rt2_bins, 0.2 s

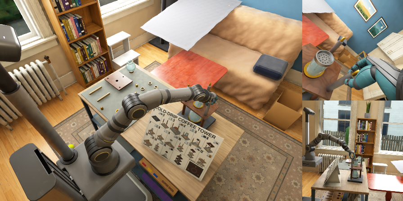R 663 -205 288, 16 -5 -99, 94 -29 16, 13, tips 13 27 105, 18 53 105, 3 51 105. Base. Camera -29 -431 1063, 46 47 -75, 70 -71 -1

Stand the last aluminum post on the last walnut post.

0 128 128 128 128 128 128 255 127 125 130 128 129 129 128 128 128 128 128 128
